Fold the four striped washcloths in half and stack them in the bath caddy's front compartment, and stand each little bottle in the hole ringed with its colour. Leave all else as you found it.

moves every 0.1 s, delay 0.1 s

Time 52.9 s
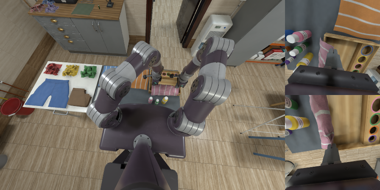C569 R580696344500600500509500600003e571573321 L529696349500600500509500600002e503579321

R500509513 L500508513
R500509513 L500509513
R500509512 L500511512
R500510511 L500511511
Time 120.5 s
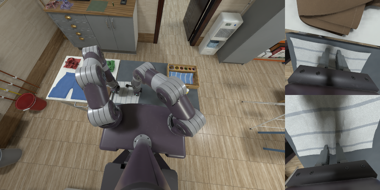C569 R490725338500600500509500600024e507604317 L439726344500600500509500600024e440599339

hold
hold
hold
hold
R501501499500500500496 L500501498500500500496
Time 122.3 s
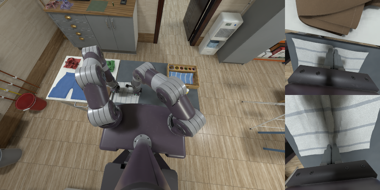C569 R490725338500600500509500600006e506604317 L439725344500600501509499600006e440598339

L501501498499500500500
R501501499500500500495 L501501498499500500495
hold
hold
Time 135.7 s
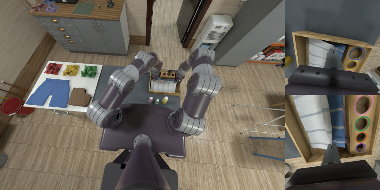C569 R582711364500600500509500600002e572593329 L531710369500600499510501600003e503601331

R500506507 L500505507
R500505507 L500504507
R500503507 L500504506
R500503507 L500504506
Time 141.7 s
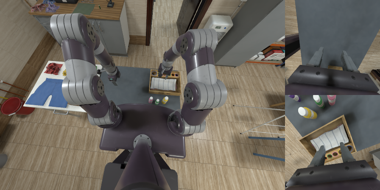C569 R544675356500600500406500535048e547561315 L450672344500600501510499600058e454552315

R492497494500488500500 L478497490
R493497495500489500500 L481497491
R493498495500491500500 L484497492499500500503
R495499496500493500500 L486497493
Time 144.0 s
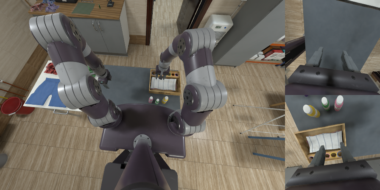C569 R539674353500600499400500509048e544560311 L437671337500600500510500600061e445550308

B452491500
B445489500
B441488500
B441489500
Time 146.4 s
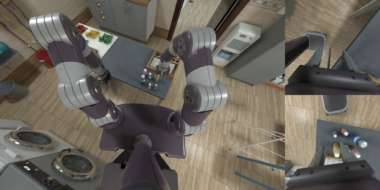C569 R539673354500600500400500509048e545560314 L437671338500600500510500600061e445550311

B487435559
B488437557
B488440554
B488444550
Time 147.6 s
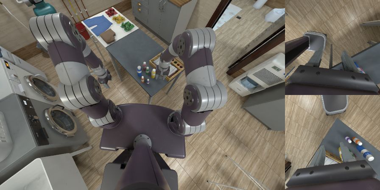C569 R538673354500600500400500509048e543560314 L436671338500600500510500600061e444550311

B502491511
B504482522
B506472534
B508464544
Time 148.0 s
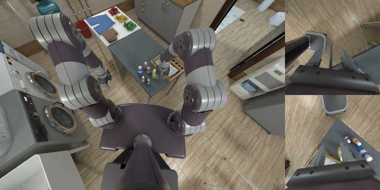C569 R540673353501600500400501509048e546560313 L438671338500600500510500600061e447550311

B510457552
B511450560
B513445567
B515442572
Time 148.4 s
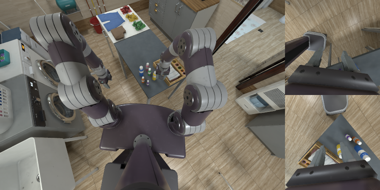C569 R539673354500600500400500509048e545560314 L437671338500600500510500600061e446550311

B516440574
B516438576
B515438576
B515439575
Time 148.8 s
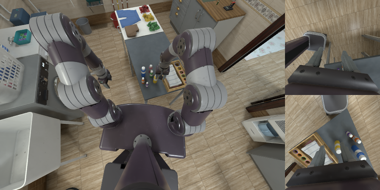C569 R539673354500600500400500509048e544560314 L437671338500600500510500600061e445550311

B514442571
B513447565
B512453558
B510459551
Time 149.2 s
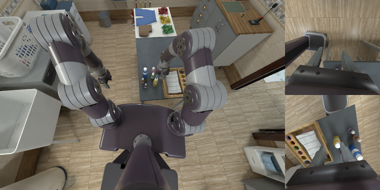C569 R538673354500600500400500509048e543560314 L436671338500600500510500600061e444550311

B508466542
B505475531
B503483520
B501492509
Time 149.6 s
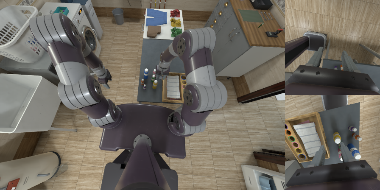C569 R538674353500600500400500509048e544560314 L436671338500600500510500600061e444550310

hold
hold
hold
hold
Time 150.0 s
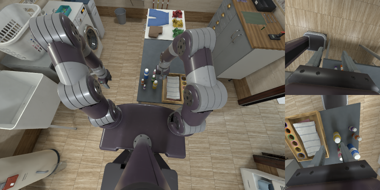C569 R539673353500600500400500509048e544560313 L437671338500600500510500600061e445550311

hold
hold
hold
hold
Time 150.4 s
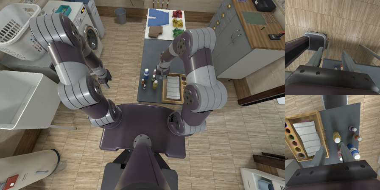C569 R539673353500600500400500509048e544560313 L437671338500600500510500600061e445550311

R499502499
R499505500
R498509501
R497513502
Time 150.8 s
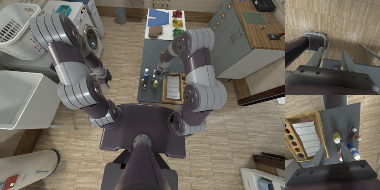C569 R538675354500600500400500509048e544561314 L437671338500600500510500600061e445550311

R495516502
R495518503
R495518502
R495518502
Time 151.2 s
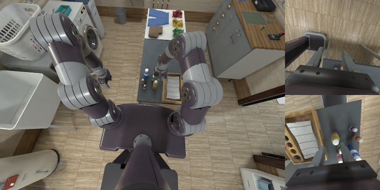C569 R536682355500600499400500509048e542566318 L437671338500600500510500600061e445550311

R495517502
R496514502
R498510501
R499506500
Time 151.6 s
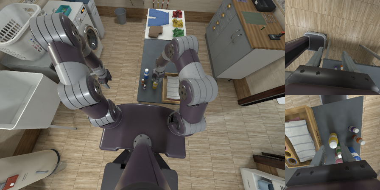C569 R534690356500600499400500509048e540573322 L437671338500600500510500600061e445550311

hold
hold
hold
R500502499
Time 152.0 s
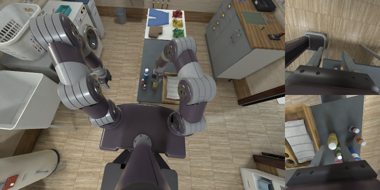C569 R533691357500600500400500509048e540574322 L437671338500600500510500600061e445550311

R500504500
R501507500
R501510499
R501511499
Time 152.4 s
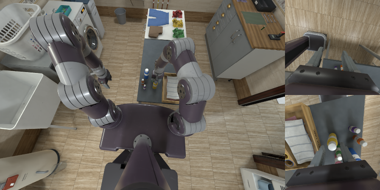C569 R533694357500600500400500509048e540576323 L437671338500600500510500600061e445550311

R500510500
R500508499
R501505499
hold
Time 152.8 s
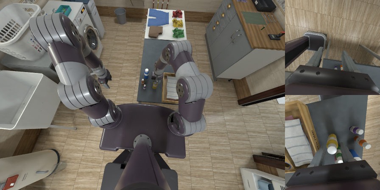C569 R533699357500600500400500509048e539580325 L437671338500600500510500600061e445550311

hold
hold
R500499499501501500497
hold
R501499499500500500497
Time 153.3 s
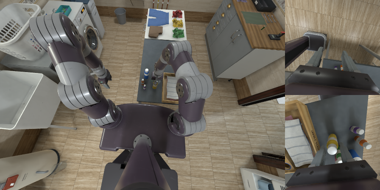C569 R533699357500600500400500510045e539580325 L437671338500600500510500600061e445550311

hold
R500500499500500500497
hold
R501499499500500500497
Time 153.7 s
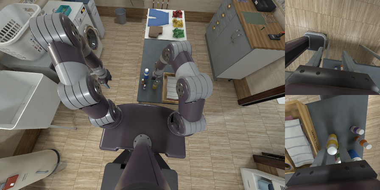C569 R533699357500600500400500510039e539580325 L437671338500600500510500600061e445550311

hold
R501499499500500500497
hold
R500499499500500501497
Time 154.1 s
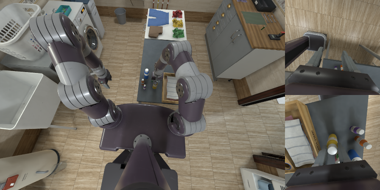C569 R533699357500600500400500510033e539580325 L437671338500600500510500600061e445550311

hold
R501499499500500500497
hold
R500499499500500500497
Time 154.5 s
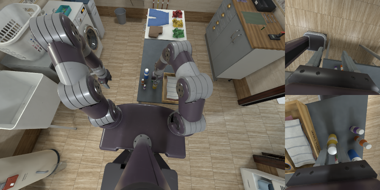C569 R533699357500600500400500510028e539580325 L437671338500600500510500600061e445550311

hold
R501499499501500500497
hold
R500499499500500500497
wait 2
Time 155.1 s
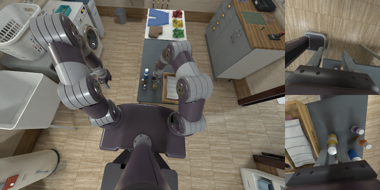C569 R533699357500600500400500510028e539580325 L437671338500600500510500600061e445550311

R501497499
R501494499
R501490499500500500497
R501487499
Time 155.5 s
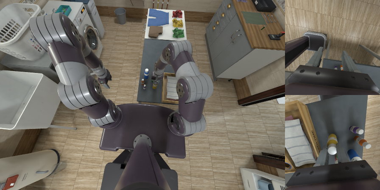C569 R533698357500600500400500510027e539579325 L437671338500600500510500600061e445550311

R501484499
R501482499
R501482499
R501483499
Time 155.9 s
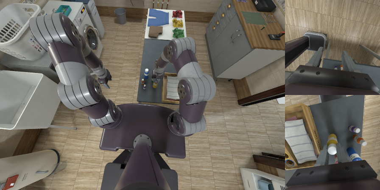C569 R534692357500600500400500510027e540574322 L437671338500600500510500600061e445550311

R501484499
R502486499
R505488499
R508489500
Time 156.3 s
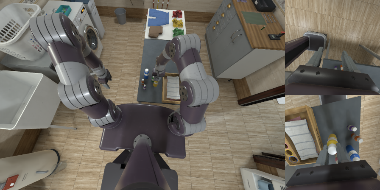C569 R534685357500600500400500510027e541569320 L437671338500600500510500600061e445550311

R513490500
R517491501
R520493501
R522495500
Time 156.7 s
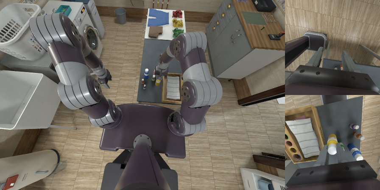C569 R538681357500600500400500510027e544566319 L437671338500600500510500600061e445550311

R524497501
R528498501
R533499502
R538499502
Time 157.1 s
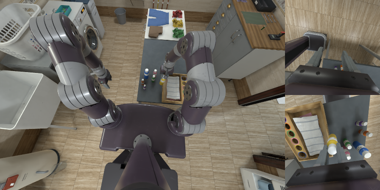C569 R550680358500600500400500510027e551565319 L437671338500600500510500600061e445550311

R542499503
R545499503
R546499503
R546499503
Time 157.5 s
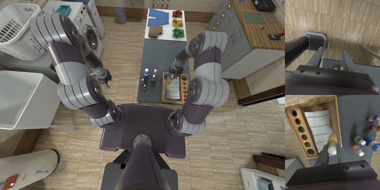C569 R568680360500600500400500510027e562566319 L437671338500600500510500600061e445550311

R545499502
R543499503
R539499502
R535499502
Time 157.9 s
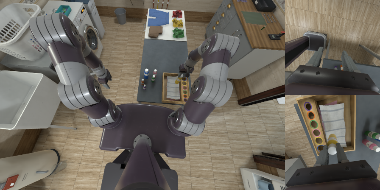C569 R588680361500600500400500510027e573569319 L437671338500600500510500600061e445550311

R528499501
R521499500
R515500500
R511502499
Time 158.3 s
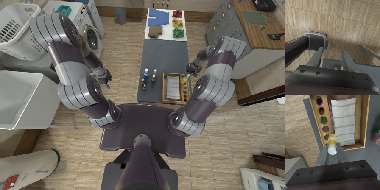C569 R601680362500600500400500510027e580572319 L437671338500600500510500600061e444550311

R510504499
R509506499500500500500
R507506499
R505506499
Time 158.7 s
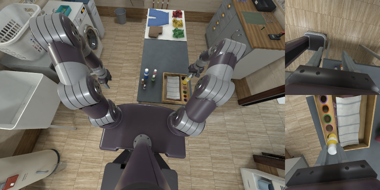C569 R606682362500600500400500510027e583575319 L437671338500600500510500600061e445550311

R504504499
R503502499
R501501499
hold
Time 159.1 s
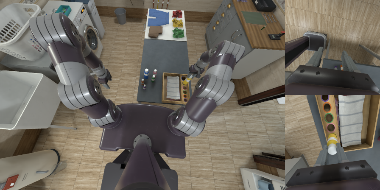C569 R608685362500600500400500510027e584577320 L437671338500600500510500600061e444550311

hold
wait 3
R499498499
R498498499
hold
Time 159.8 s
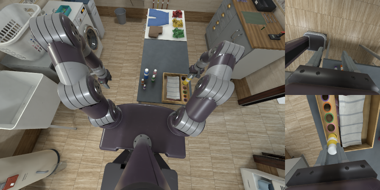C569 R608685362500600500400500510027e584577320 L437671338500600500510500600061e444550311

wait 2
R500499499
R500500499
R501501500
R501502501
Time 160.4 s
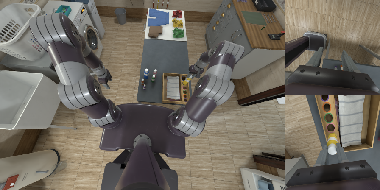C569 R608685362500600500400500510027e584577320 L437671338500600500510500600061e444550311

R500502501
R500502500
R500503499
R499503499
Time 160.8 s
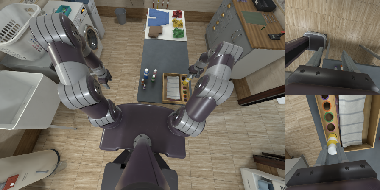C569 R608686363500600500400500510027e585579321 L437671338500600500510500600061e444550311

R499503499
R500504499
R500505499
R500505499
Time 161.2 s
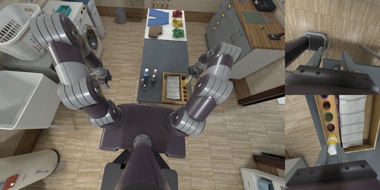C569 R608689363500600500400500510027e585581321 L437671338500600500510500600061e445550311

R499506499
R499506499
R499506499
R500507499
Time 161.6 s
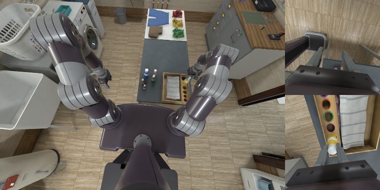C569 R608692363500600500400500510027e585583322 L437671338500600500510500600061e444550311

R500507499
R500506499
R499504499
R499503499
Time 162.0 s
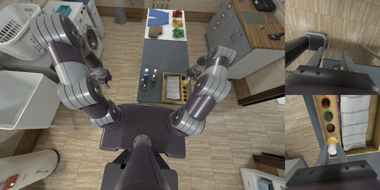C569 R608696363500600500400500510027e586586323 L437671338500600500510500600061e444550310

hold
hold
R500498499
hold
hold
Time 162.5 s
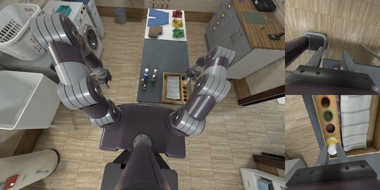C569 R608697363500600500400500510027e586587323 L437671338500600500510500600061e444550311

R500500499
hold
R499501499
hold
hold
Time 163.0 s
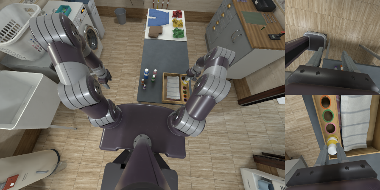C569 R608697363500600500400500510027e586587323 L437671338500600500510500600061e445550311

hold
R500502499500500500516
hold
hold
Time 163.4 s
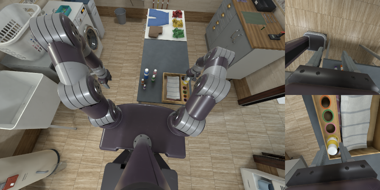C569 R608697363500600500400500510044e586587324 L437671338500600500510500600061e445550311

hold
hold
hold
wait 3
R499494499
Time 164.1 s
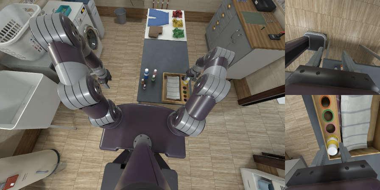C569 R608698363500600500400500510043e586587323 L437671338500600500510500600061e445550311

R499488499
R499483499
R499481499
R499483499
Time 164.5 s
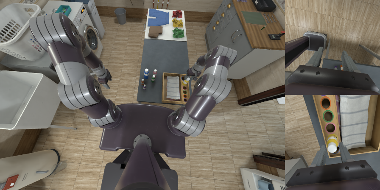C569 R608694363500600500400500510043e585584322 L437671338500600500510500600061e444550311

R498487499
R495492500
R492496502
R486498504
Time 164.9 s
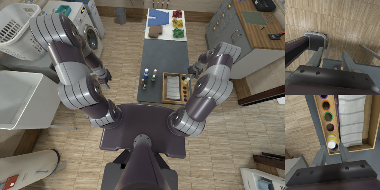C569 R607688363500600500400500510043e584580321 L437671338500600500510500600061e445550311

R481499506
R475499507
R470498509
R467498510
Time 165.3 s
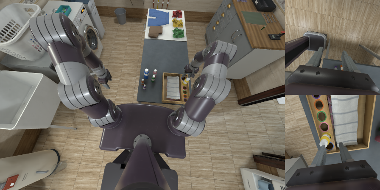C569 R599688366500600500400500510043e579579323 L437671338500600500510500600061e444550311

R465498512
R462498513
R460499513
R459499513
